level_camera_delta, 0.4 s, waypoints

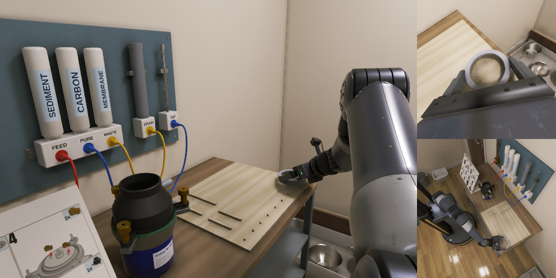R 298 418 868, -38 57 73, 89 -1 46, 98. Base. Camera 457, -1 29 96, 100 4 0

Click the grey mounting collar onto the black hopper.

R462435462499487501491 B500500500
